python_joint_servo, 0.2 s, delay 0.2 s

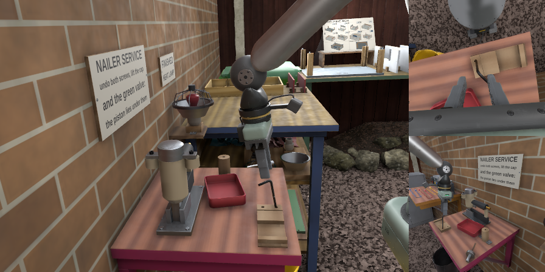R joints 5 12 -4 122 -1 56 1, 402 -66 118, -16 -1 -99, 16 99 -3, 35. Torso joints 383. Camera 429 643 441, 15 -94 -32, -99 -13 -6
arm.servo_j([0.095, 0.205, -0.071, 2.121, -0.025, 0.973, 0.012])
arm.gripper.move(0.035)
torso.move(0.383)

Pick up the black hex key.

arm.servo_j([0.124, 0.223, -0.066, 2.118, 0.002, 0.966, -0.102])
